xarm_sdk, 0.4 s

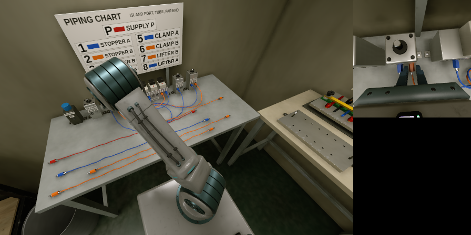R 673 212 60, 42 1 -91, 1 -100 0, 20. Base. Head -24 49. Camera -5 118 638, 60 -27 -76, -41 -91 0
arm.set_servo_cartesian([672.6, 212.2, 60.4, 179.9, -24.8, 0.9])
arm.set_gripper_position(158)
base.move(0.0, 0.0, 0.0)
head.move(-24.1, 49.2)

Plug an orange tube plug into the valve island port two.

arm.set_servo_cartesian([622.8, 189.3, 96.3, 179.5, -24.7, -0.6])
arm.set_gripper_position(193)
base.move(0.2, 0.0, 0.0)
